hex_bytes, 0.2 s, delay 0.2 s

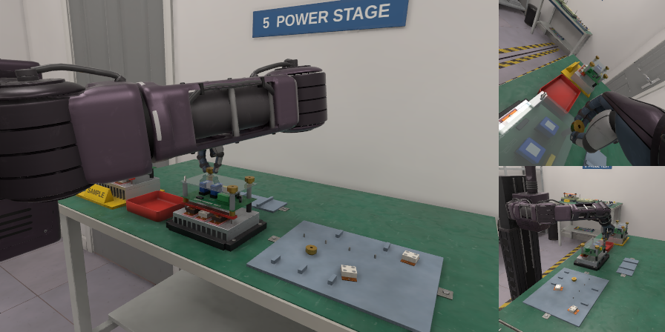R -89 198 769, 1 100 0, -82 1 57, 13, tips 13 27 104, 20 53 105, 5 52 104, -8 34 48, -18 34 43. Base. Camera 324, 1 24 97, 100 -2 0

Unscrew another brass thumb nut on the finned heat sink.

8058057FB8027FF7DDFFA800800800800800800800800800800800800800800800800800800
